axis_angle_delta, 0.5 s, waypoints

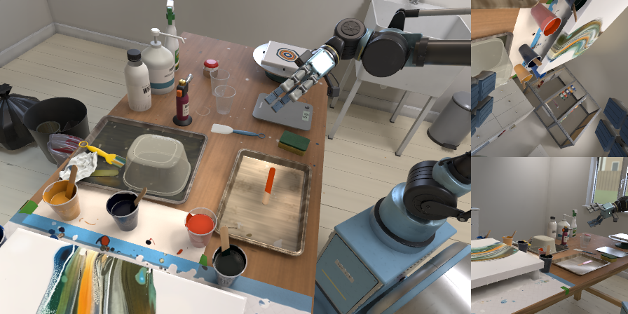R 561 412 285, -15 89 -42, -61 25 75, 120. Camera 100 867 720, 56 -43 -71, -51 -85 11

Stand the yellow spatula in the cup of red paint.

position: 4.4 6.6 -1.4; rotation: -0.08 -0.96 0.28 45.1
